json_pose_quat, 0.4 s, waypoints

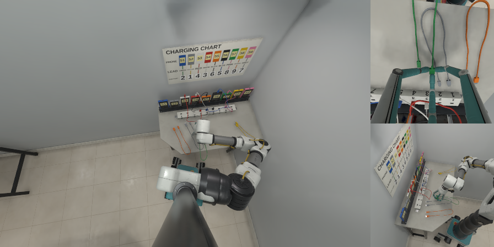R 387 -11 44, 21 10 -97, 8 99 12, 14, tips 0 -15 199, 11 7 199, -10 6 198. Base. Camera 38 4 1079, 35 7 -93, 20 -98 0
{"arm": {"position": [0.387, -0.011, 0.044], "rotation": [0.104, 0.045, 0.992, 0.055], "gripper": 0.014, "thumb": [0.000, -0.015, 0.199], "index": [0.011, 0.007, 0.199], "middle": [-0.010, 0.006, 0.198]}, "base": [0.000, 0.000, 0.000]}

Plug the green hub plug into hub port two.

{"arm": {"position": [0.378, 0.061, 0.059], "rotation": [0.201, 0.016, 0.973, 0.113], "gripper": 0.000, "thumb": [0.000, -0.008, 0.197], "index": [0.005, -0.001, 0.196], "middle": [-0.008, 0.005, 0.198]}}
